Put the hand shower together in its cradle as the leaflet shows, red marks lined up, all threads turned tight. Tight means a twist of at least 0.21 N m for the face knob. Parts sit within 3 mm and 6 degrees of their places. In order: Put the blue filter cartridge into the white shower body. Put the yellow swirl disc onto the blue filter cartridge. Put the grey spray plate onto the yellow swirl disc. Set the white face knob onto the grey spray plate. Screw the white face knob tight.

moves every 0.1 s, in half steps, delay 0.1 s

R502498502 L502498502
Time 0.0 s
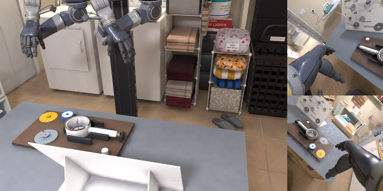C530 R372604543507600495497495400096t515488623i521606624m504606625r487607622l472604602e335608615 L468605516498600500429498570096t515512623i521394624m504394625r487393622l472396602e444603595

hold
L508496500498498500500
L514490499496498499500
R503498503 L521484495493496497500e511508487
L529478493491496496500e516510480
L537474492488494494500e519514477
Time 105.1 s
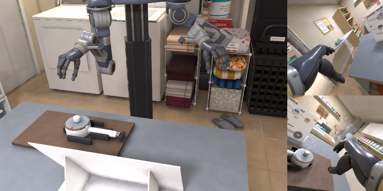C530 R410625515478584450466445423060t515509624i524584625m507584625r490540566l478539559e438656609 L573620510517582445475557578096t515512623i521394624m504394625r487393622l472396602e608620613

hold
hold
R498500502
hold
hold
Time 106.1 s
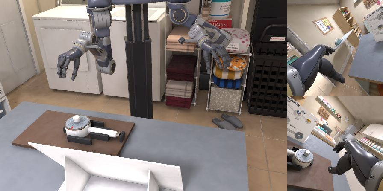C530 R410625515478584450467445423060t515509624i524584625m507584625r490540566l478539559e438656611 L573620510517582445475557578096t515512623i521394624m504394625r487393622l472396602e608620613

hold
hold
hold
hold
hold
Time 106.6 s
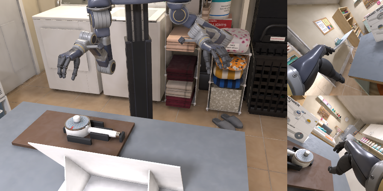C530 R410625515478584450467445423060t515509624i524584625m507584625r490540566l478539559e438656611 L573620510517582445475557578096t515512623i521394624m504394625r487393622l472396602e608620613

done
